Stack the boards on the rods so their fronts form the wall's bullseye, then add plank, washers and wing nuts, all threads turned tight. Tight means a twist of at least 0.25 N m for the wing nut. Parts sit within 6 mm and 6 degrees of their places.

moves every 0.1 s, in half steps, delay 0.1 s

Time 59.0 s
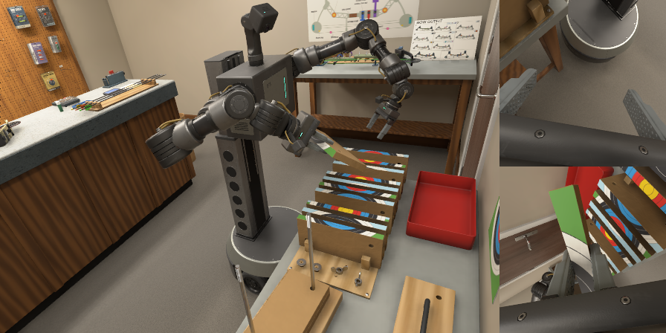C530 R538607446580557517444582488020e425590446 L619665577447585497494500600110e624566626

R422488385505528472500e420566548
R424490384504530470500e434564545
R425492382502530469500e445560542
R425492385500528469500e454552542
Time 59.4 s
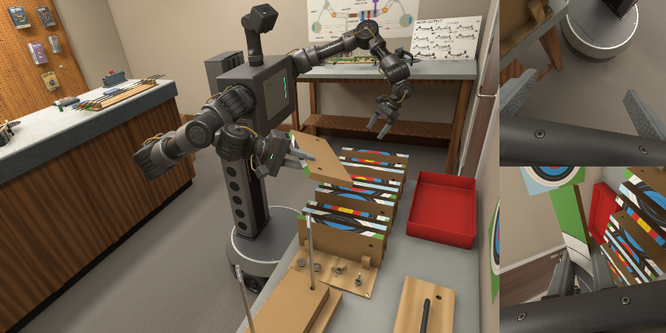C530 R522605423592539501461592499020e410603456 L619665577447585497494500600110e624566626

R422494385498528470500
R422490385498530470500
R421490381497530469500e479536527
R419492382495530470500e489536520
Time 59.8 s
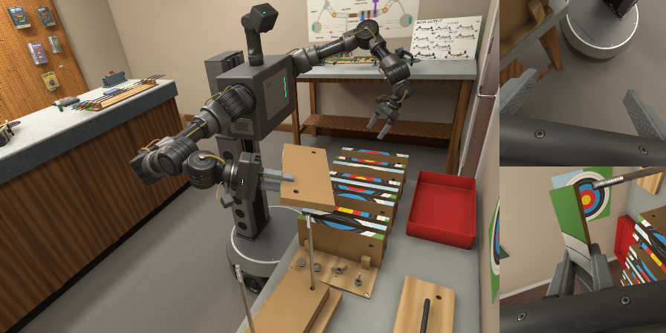C530 R506603399597519482482598503020e404610462 L619665577447585497494500600110e624566626

R419494382493532473500e495530514
R419496382493536476500e499524507
R422502388494540483500e502522507
R431512399496544490500e504524504
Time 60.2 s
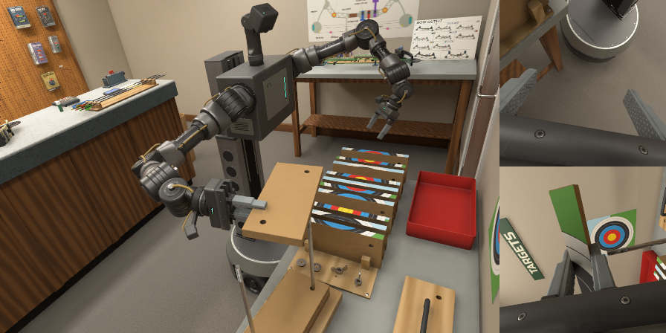C530 R489603376591502459498600501020e404616464 L619665577447585497494500600110e624566626

R450522426499540496500e502522507
R470528457500528497500
R490518485499514499500
R499506496
